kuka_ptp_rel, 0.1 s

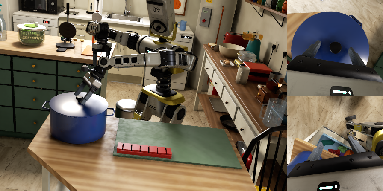R joints 102 65 -80 132 109 -102 -21, 303 -229 232, -1 0 -100, -100 0 1, 81. L joints 106 18 -114 75 -96 50 47, 633 51 183, 55 -16 -82, -29 -96 0, 91. Torso joints 447. Base. Camera 1421 1211 817, -67 -63 -39, -72 69 12

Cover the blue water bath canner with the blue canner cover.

L: PTP_REL {A1 0.16, A2 0.02, A3 0.06, A4 0.12, A5 0.08, A6 0.14, A7 0.03}
